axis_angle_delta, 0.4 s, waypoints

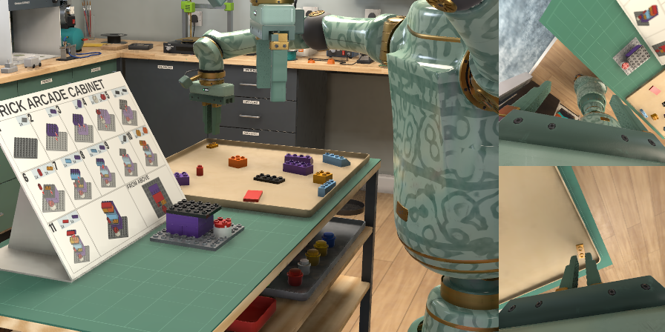R 434 -680 52, -1 -1 -100, 72 -69 0, 14. L 446 216 306, 0 0 -100, 0 -100 0, 110. Base. Camera 664 1408 499, -15 -96 -25, -99 15 1

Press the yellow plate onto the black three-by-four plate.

right position: 0.0 0.0 -3.0; rotation: 0.26 -0.64 -0.72 0.7
left position: 0.0 0.0 0.0
